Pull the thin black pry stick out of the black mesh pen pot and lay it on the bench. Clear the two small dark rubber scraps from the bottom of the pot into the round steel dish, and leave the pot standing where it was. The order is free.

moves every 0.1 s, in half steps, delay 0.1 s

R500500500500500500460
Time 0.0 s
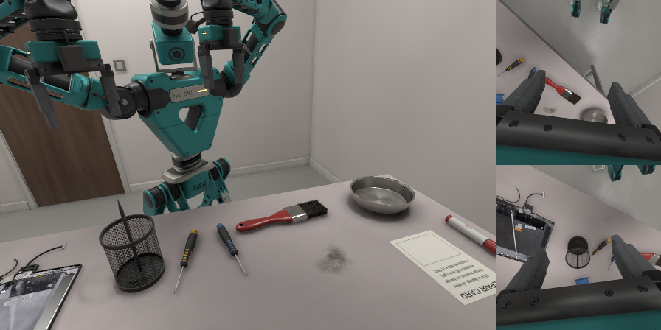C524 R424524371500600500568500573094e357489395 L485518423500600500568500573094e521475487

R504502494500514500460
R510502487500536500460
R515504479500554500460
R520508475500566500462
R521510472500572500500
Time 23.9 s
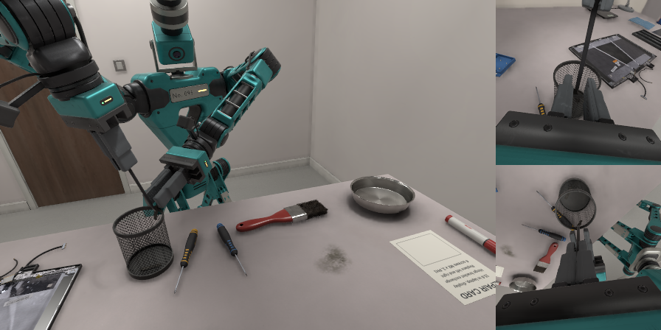C524 R448540351513597523413500550005e383481385 L451562357453534419414500550020e512510458

hold
hold
hold
L500500500500500500497
hold
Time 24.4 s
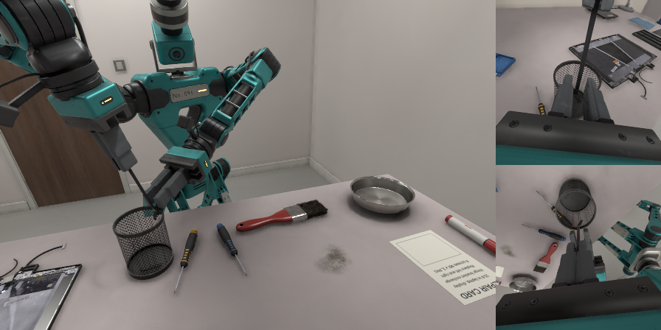C524 R448540351513597523413500550005e383481385 L451562357453534419414500550020e512510458

L500500500500500500497
hold
hold
hold
hold
hold
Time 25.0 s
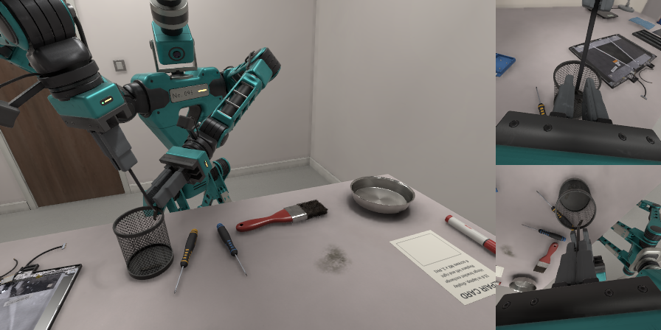C524 R448540351513597523413500550005e383481385 L451562357453534419414500550017e512510458

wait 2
R501500502
R501498504 L500502500
L500504500
R501498502
R501500502 L500502500
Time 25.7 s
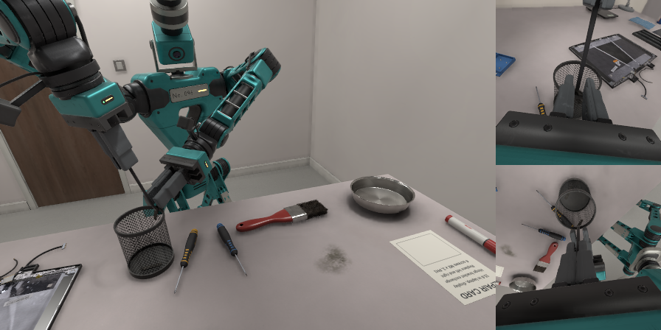C524 R448539351513597523413500550005e383481385 L451562357453534419414500550017e512510458

R501500502 L500502500500500500497
R501500502 L500500500500500500496
L500500500
L500500500500500500497
hold
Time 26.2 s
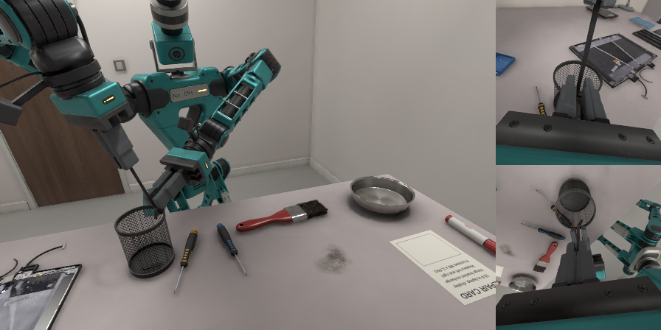C524 R448539352513597523413500550005e383481385 L451562357453534419413500550010e512510458

L500500500500500500497
hold
hold
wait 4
R501500502
hold
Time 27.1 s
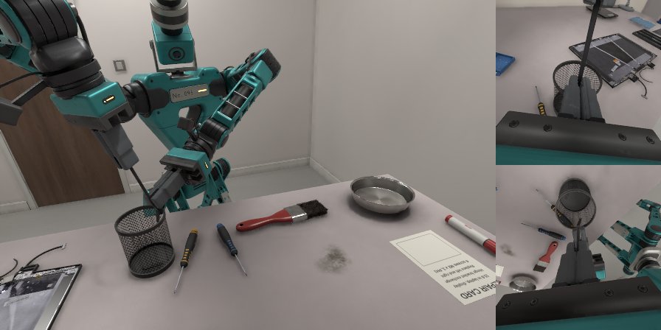C524 R448539352513597522413500550005e383481385 L451563357453534419414500550006e512510458

hold
hold
L500500500500500500515
hold
hold
hold
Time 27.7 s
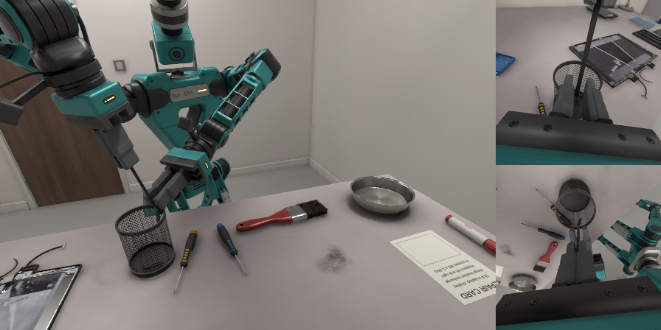C524 R448539352513597523413500550005e383481385 L451562357453534419414500550021e512511458

hold
R501502502
R501508502
R501516502
R500526500e494514491
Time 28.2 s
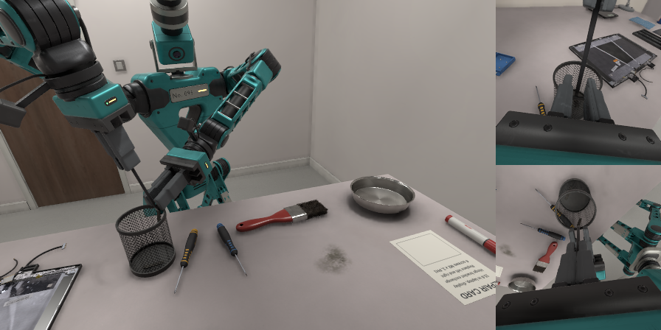C524 R448541352513597523413500550005e383481385 L451563357453534419414500550021e512511458

R500534500
R499540503
R499540503
R499536503
R498532501
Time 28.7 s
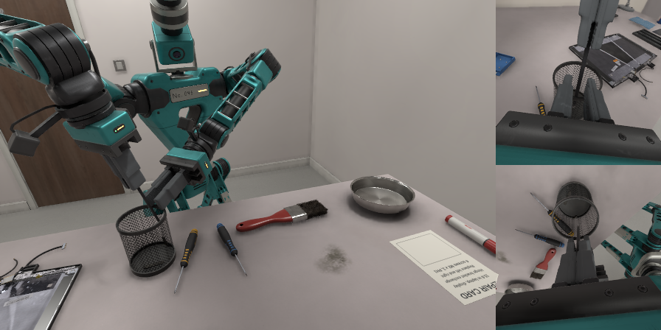C524 R448551353513597523413500550005e382485382 L451562357453534419414500550021e512510458

R499524503
R499516503
R496510501
R496506501
R497502503
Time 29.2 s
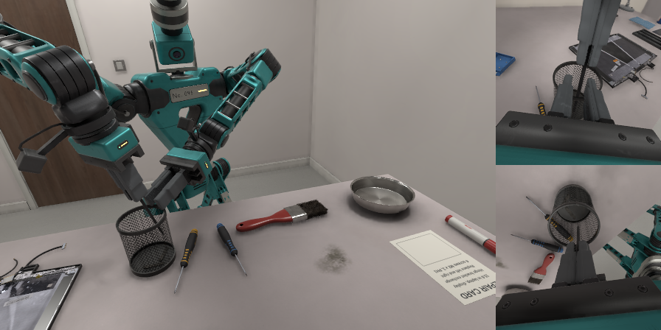C524 R447556353513597523413500550005e381486382 L451563357453534419414500550021e512511458

hold
R498500501
hold
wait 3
R496500484490500506500
R492502469478500511500
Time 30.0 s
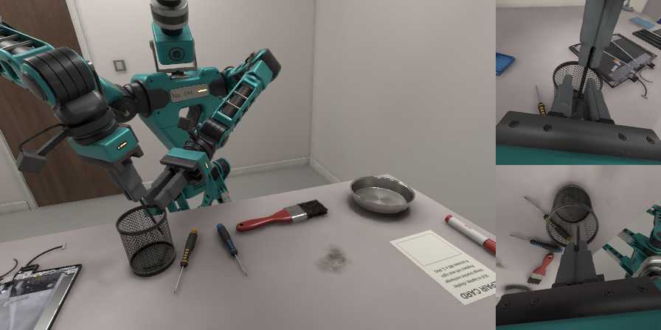C524 R447556353512597522413500550005e381485382 L451563357453534419414500550021e512511458

R491508467474500515500
R491516473472500516500
R495520483474500515500
R496520489477500512500e512492504
R496514491488498507500e500508494
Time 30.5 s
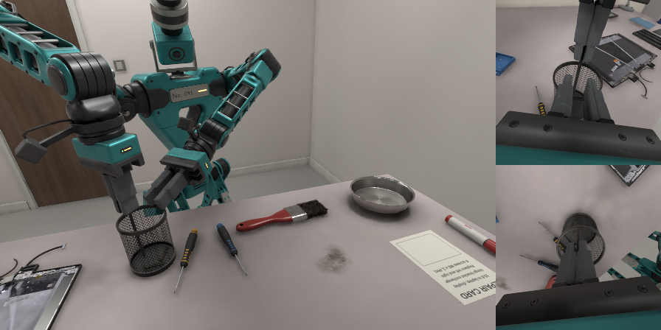C524 R445560346499600497413500550005e387480384 L451562357453534419414500550021e512511458

R496506489e494514490
R491500484500500500500e493512492
R488500481 L500500500
R489500478
R488500477
